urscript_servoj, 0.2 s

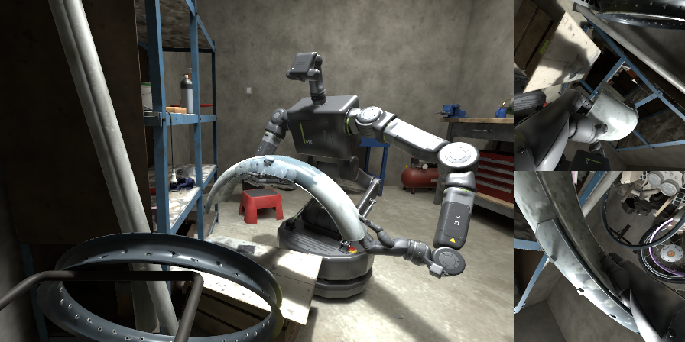R joints 53 14 -73 110 -85 -67 -89, 536 15 747, 44 2 90, 88 18 -44, 30, tips 55 104 75, 27 143 96, 4 153 102, -17 145 98, -40 124 84. L joints 68 67 -93 67 16 89 -153, 479 339 577, 5 -71 70, -29 66 70, 0, tips 16 -38 125, 22 -53 126, 4 -52 125, -12 -51 121, -27 -60 108. Torso joints 29. Camera 1162 565 869, -71 -67 -22, -69 72 2
servoj([0.9189, 0.2486, -1.2739, 1.9213, -1.4852, -1.1667, -1.5489]) # right
rq_move(177) # right
set_thumb([0.055, 0.104, 0.075]) # right
set_index([0.027, 0.143, 0.096]) # right
set_middle([0.004, 0.153, 0.102]) # right
set_ring([-0.017, 0.145, 0.098]) # right
set_little([-0.040, 0.124, 0.084]) # right
servoj([1.1916, 1.1759, -1.6186, 1.1610, 0.2776, 1.5556, -2.6622]) # left
rq_move(255) # left
set_thumb([0.016, -0.038, 0.125]) # left
set_index([0.022, -0.053, 0.126]) # left
set_middle([0.004, -0.052, 0.125]) # left
set_ring([-0.012, -0.051, 0.121]) # left
set_little([-0.027, -0.060, 0.108]) # left
set_torso([0.029])

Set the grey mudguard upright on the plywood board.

servoj([0.9229, 0.2639, -1.2875, 1.9318, -1.4808, -1.1396, -1.5773]) # right
rq_move(176) # right
set_thumb([0.055, 0.104, 0.074]) # right
set_little([-0.041, 0.120, 0.088]) # right
servoj([1.1454, 1.1047, -1.6468, 1.0777, 0.3256, 1.6041, -2.7302]) # left
set_thumb([0.015, -0.074, 0.107]) # left
set_index([0.018, -0.026, 0.111]) # left
set_middle([0.005, -0.043, 0.119]) # left
set_ring([-0.012, -0.049, 0.120]) # left
set_little([-0.028, -0.058, 0.108]) # left
set_torso([0.030])
